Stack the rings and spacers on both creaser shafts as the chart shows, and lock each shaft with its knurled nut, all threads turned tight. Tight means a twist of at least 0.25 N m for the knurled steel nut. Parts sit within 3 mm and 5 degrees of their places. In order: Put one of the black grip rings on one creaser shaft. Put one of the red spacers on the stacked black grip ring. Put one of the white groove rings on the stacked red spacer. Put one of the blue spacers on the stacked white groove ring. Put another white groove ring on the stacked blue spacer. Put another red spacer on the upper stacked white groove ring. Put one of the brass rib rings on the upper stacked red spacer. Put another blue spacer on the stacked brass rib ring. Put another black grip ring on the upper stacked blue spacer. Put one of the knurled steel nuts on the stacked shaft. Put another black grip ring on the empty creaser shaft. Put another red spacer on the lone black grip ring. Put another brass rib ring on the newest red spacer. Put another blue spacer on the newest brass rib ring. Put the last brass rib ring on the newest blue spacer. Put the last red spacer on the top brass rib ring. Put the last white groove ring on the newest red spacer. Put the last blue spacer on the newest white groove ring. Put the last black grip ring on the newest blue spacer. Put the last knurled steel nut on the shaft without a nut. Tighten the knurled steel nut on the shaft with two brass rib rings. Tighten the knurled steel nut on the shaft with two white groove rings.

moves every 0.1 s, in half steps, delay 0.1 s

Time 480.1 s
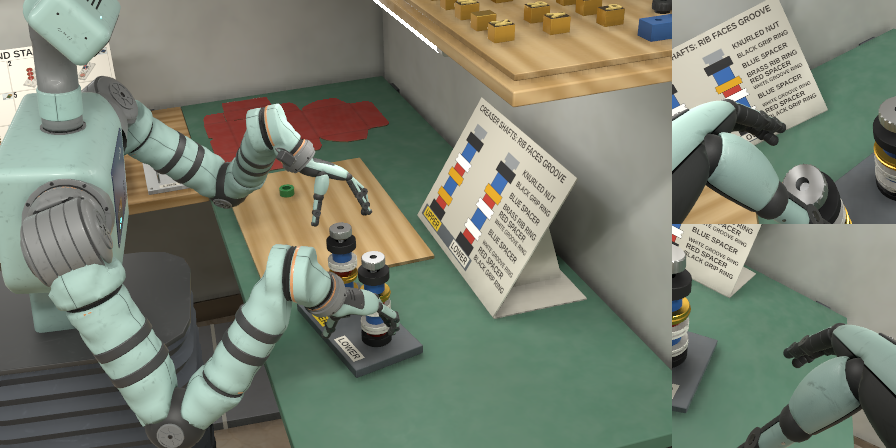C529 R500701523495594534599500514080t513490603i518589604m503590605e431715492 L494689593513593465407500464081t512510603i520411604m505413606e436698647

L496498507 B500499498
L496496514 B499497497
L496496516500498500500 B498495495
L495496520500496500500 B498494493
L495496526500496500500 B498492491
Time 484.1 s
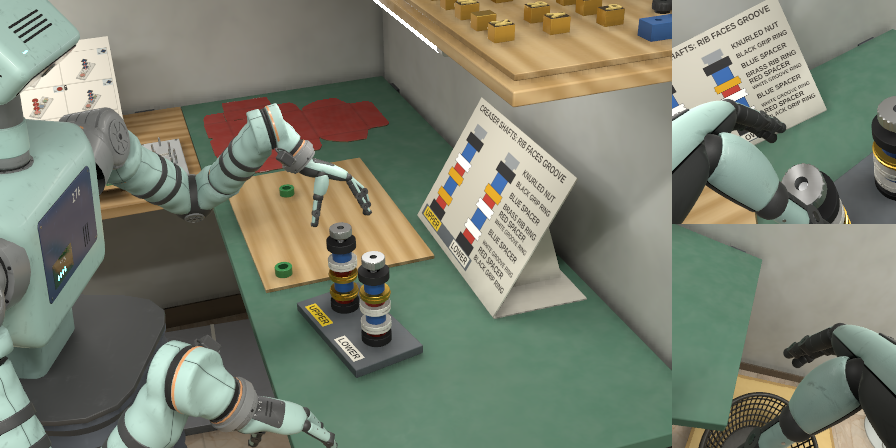C529 R476699461504594534599500488080t513490603i518589604m503590605e400710439 L494689593513593465406500465081t512510603i520411604m505411605e419697633

R498464501e484436446 Le474486483
R498462501e485430450 L498500501e472482483
R498460501e486428454 Le473478485
R498460501e488428458 Le473476487
R498462499e489428462 Le475476486
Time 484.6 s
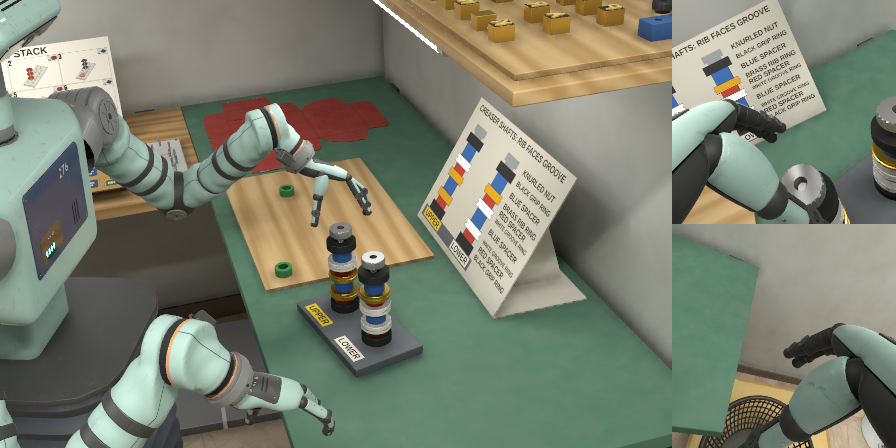C529 R476689461504594534599500488080t513490603i518589604m503590605e396691424 L494689593513593465406500465081t512510603i520411604m505411605e412692629

R499464498e492430465 Le478476490
R500468500e494436466 L498496501e481478493
R498474501e495442470 L498496501e486482494
R498480501e496448472 Le490486495
R498486501e498454473 L498496501
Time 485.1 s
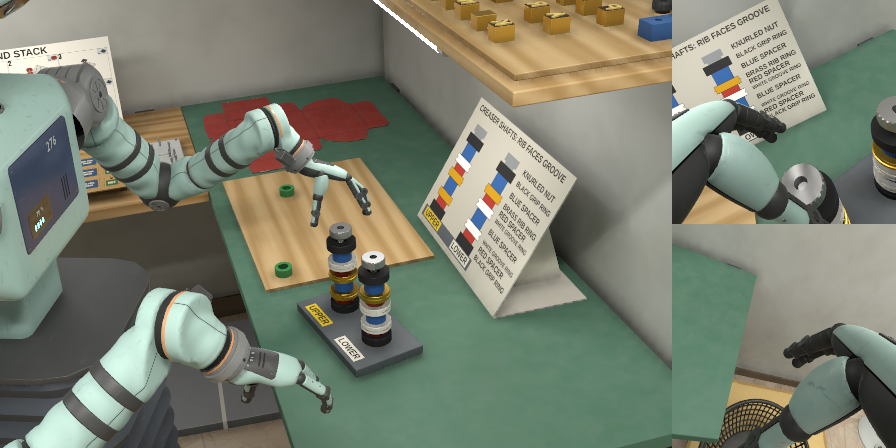C529 R476680461504594534599500488080t513490603i518589604m503590605e394672414 L494689593513593465406500465081t512510603i520411604m505411605e407686626

Re500466477
hold
hold
hold
hold
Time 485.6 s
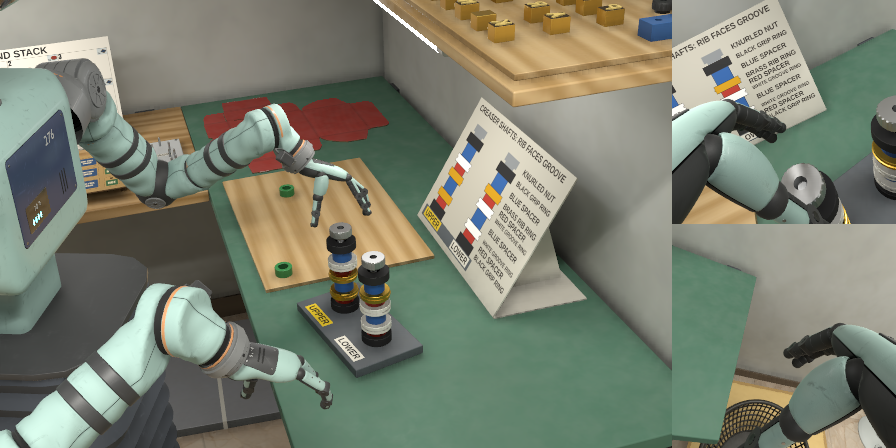C529 R476679461504594534599500488080t513490603i518589604m503590605e394665409 L494689593513593465406500465081t512510603i520411604m505411605e406685626

L498494499512500505500t500495501i500505501m500505500
L499494496526500509500t500489501i500511501m500511500
L501492496531500512500t500486501i500512500m500512500
L501492498532500511500t500487500i500508499m500512500
L499494498532500511500t500496500i500506499m500505500
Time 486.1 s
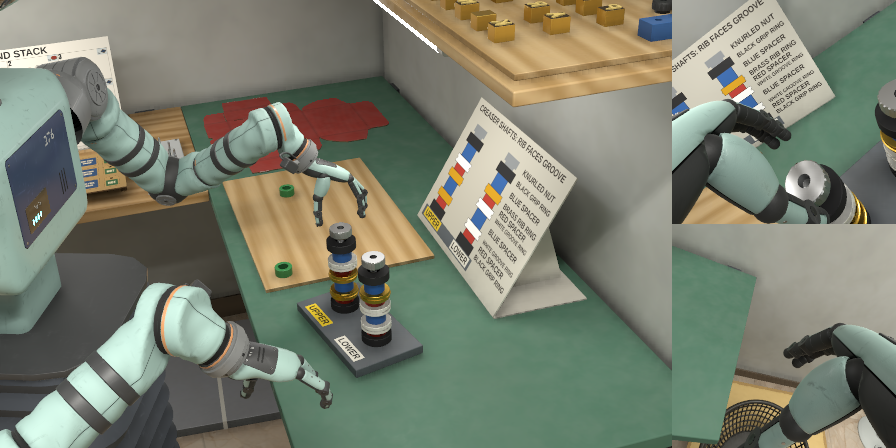C529 R476679461504594534599500488080t513490603i518589604m503590605e394665409 L494689593506598483406500465063t513499605i520424606m505422605e412683625

L499496498528500511500t500496500m500505500
L498508499519500507500t500494500i500503500
L496522501507500502500t500498500m500502500
L498528501t500495500i500503500m500503500
L499526502498498501500t500501500i500501500m500501500
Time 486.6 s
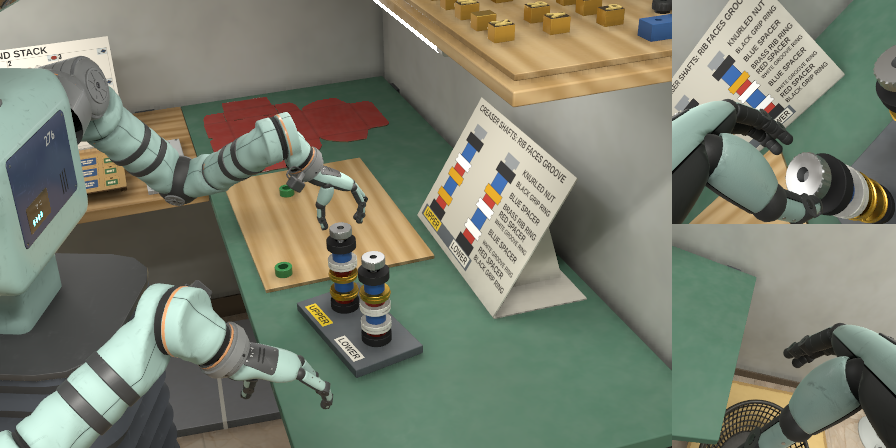C529 R476679461504594534599500488080t513490603i518589604m503590605e394665409 L494693593500600500407500464051t513492605i520428605m505428605e417682623

L499514502500480500500i500499500
L498502501500458500500i500499500
L498496499499436498500i500499500
L498496501499420498500t500501500
L498496501500414500500
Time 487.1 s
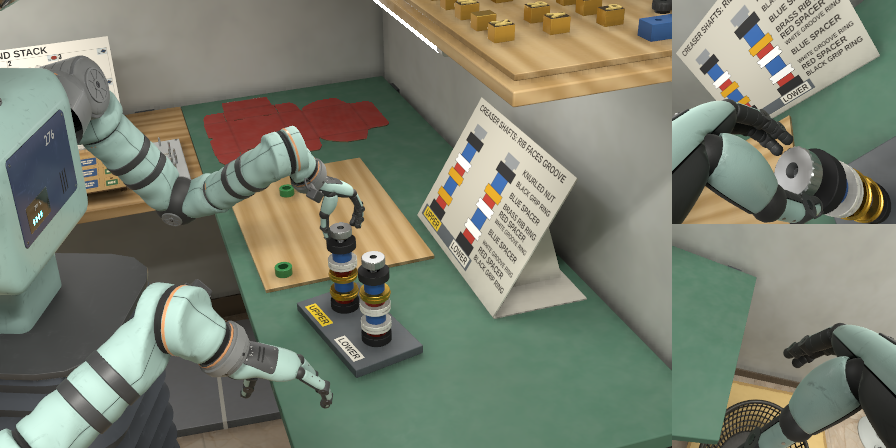C529 R476679461504594534599500488080t513490603i518589604m503590605e394665409 L494696593501600499427500432051t513492605i520429605m505429605e418687611

L496496499502414501500
L494498500502428501500
L496498499502448499500
L496498501502472499500
hold
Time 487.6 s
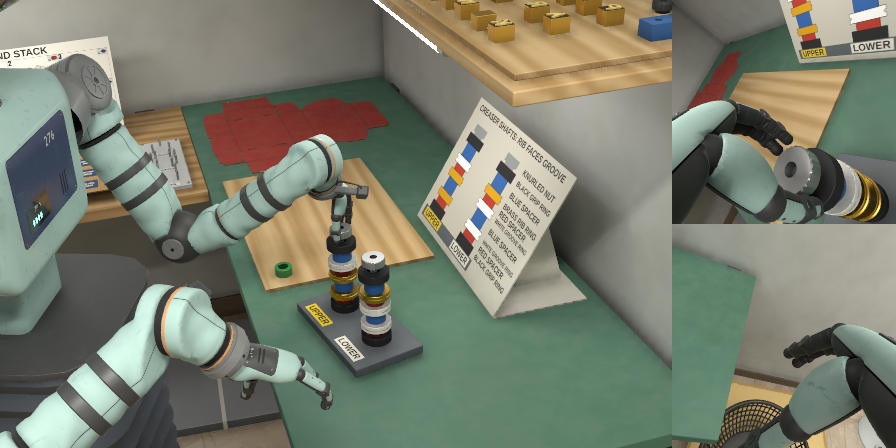C529 R477679460504594534599500488080t513490603i518589604m503590605e394665409 L493696593500600499482500402051t513493605i520428605m505429605e424688579

hold
hold
hold
hold
L501498502t500495500i500505500m500505500
L501498504
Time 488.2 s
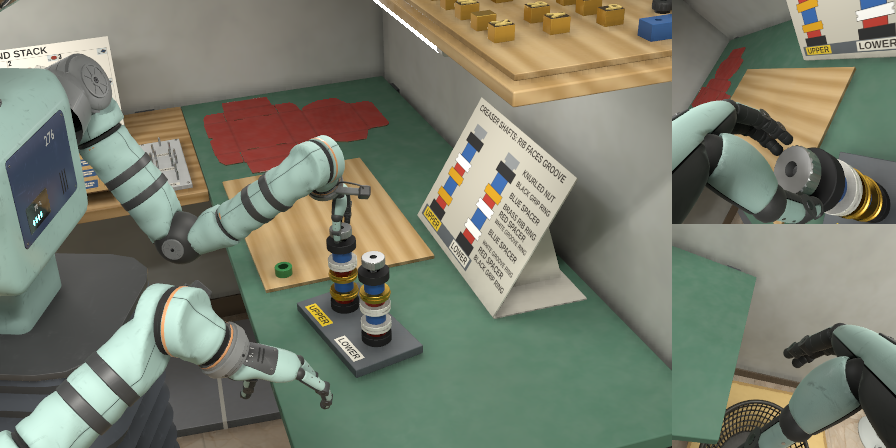C529 R476679461504594534599500488080t513490603i518589604m503590605e394665409 L493696593500600500483500401051t513493605i520429605m505429605e424688578

Li500505500m500505500
Lt500496500i500505500m500505500
Lt500496500i500505500m500505500
Lt500501500i500505500m500505500
Li500505500m500505500
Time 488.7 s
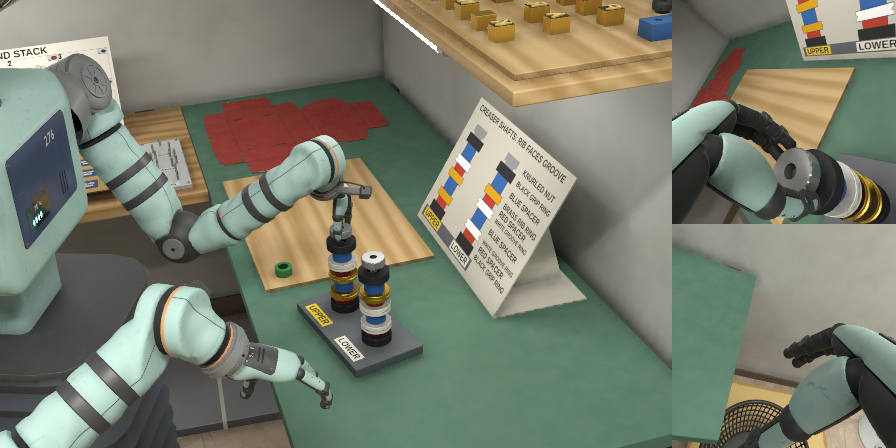C529 R476679461504594534599500488080t513490603i518589604m503590605e394665409 L494696593500600500483500401038t513488605i520437605m505437605e424688578

L497498503500504500500i500505500m500505500
L499498502500522500500i500505500m501500500
L501498502500544500500t500495500i500501500m500502499e486512565
L500498500500568500500t501490499i499503499m500503498
L498498501498586501500t501489499m500505499e474498639
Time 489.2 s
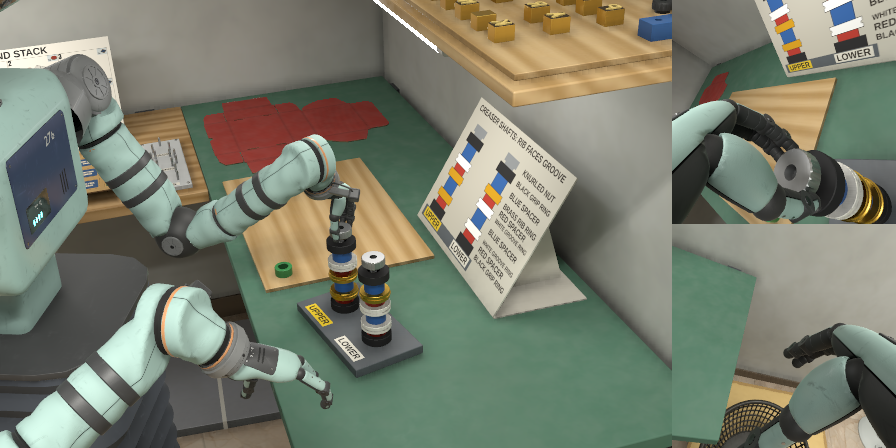C529 R476679461504594534599500488080t513490603i518589604m503590605e394665409 L494696593500600501460501408035t513488605i520441606m505440605e422689585

L499498502498594501500t499489499i499504499m500505499
L499498502498596501500t498489498i500505499
L499498502498598501500m500505498
L499498502498598501500
L499498502498598501500
